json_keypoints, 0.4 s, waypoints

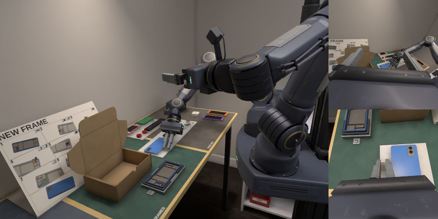R 502 -25 29, 12 67 -73, 98 -18 0, 11. L 349 314 448, 69 -72 -7, -71 -70 10, 110. Camera 243 918 549, 26 -91 -32, -97 -26 -4
{"right": {"points": [487.1, -105.9, 116.9, 486.3, -22.6, 29.1, 517.0, -28.3, 29.0]}, "left": {"points": [266.1, 400.3, 456.7, 303.0, 268.9, 454.5, 395.4, 359.4, 441.3]}}

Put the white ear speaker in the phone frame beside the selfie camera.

{"right": {"points": [458.6, -51.6, 152.2, 481.3, 28.3, 64.5, 507.3, 15.5, 64.3]}, "left": {"points": [265.7, 400.1, 456.8, 302.6, 268.7, 454.6, 395.0, 359.2, 441.6]}}
